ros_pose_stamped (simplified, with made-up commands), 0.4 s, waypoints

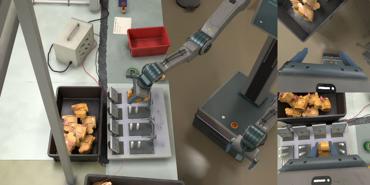R 868 -305 893, 34 -30 -89, -68 -74 -1, 32. L 724 240 846, 0 0 -100, 0 -100 0, 110. Camera 1576 324 2240, -46 -37 -81, -69 72 6
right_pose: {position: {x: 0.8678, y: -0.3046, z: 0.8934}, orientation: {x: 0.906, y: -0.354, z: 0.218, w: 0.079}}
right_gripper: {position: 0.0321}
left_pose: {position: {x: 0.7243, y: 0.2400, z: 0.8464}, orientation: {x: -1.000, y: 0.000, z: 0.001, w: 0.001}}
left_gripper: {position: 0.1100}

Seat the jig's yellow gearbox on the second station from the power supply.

right_pose: {position: {x: 0.8780, y: -0.2931, z: 0.8925}, orientation: {x: 0.908, y: -0.353, z: 0.214, w: 0.076}}
right_gripper: {position: 0.0004}
left_pose: {position: {x: 0.7239, y: 0.2398, z: 0.8468}, orientation: {x: -1.000, y: 0.000, z: 0.001, w: 0.001}}
